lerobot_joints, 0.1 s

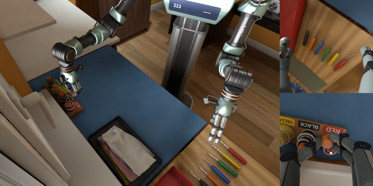R joints 25 27 74 24 -96 -86, 552 -438 95, 9 -2 -100, 19 98 0, 12, tips 0 -16 146, 12 13 147, -12 15 147. L joints 10 0 113 0 -99 0, 534 235 165, 40 0 -92, -92 0 -40, 126, tips 0 75 145, 12 -74 147, -12 -74 147. Torso joints 734. Base. Camera 1006 56 837, -61 -19 -77, -36 93 5
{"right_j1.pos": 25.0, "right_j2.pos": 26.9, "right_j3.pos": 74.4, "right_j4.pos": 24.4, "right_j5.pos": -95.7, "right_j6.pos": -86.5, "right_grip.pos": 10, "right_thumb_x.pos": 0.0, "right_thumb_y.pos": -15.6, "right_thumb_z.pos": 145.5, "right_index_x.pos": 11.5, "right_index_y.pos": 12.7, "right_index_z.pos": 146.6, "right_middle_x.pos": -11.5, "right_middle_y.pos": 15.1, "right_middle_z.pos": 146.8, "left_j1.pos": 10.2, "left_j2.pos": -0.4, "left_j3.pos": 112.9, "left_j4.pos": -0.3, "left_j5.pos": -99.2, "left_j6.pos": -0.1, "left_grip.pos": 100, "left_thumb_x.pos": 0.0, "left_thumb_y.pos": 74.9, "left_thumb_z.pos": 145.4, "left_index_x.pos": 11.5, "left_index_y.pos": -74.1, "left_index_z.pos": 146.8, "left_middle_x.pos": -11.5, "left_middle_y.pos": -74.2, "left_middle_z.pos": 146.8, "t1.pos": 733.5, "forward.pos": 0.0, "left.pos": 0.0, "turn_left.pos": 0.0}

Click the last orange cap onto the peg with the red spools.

{"right_j1.pos": 29.9, "right_j2.pos": 24.5, "right_j3.pos": 68.4, "right_j4.pos": 21.3, "right_j5.pos": -94.6, "right_j6.pos": -88.3, "right_grip.pos": 0, "right_thumb_x.pos": 0.0, "right_thumb_y.pos": -7.2, "right_thumb_z.pos": 142.5, "right_index_x.pos": 11.5, "right_index_y.pos": 6.3, "right_index_z.pos": 144.4, "right_middle_x.pos": -11.5, "right_middle_y.pos": 7.5, "right_middle_z.pos": 144.4, "left_j1.pos": 10.2, "left_j2.pos": -0.4, "left_j3.pos": 113.0, "left_j4.pos": -0.2, "left_j5.pos": -99.2, "left_j6.pos": -0.1, "left_grip.pos": 100, "left_thumb_x.pos": 0.0, "left_thumb_y.pos": 75.2, "left_thumb_z.pos": 145.5, "left_index_x.pos": 11.5, "left_index_y.pos": -73.4, "left_index_z.pos": 146.0, "left_middle_x.pos": -11.5, "left_middle_y.pos": -73.7, "left_middle_z.pos": 146.7, "t1.pos": 733.5, "forward.pos": 0.0, "left.pos": 0.1, "turn_left.pos": 0.0}
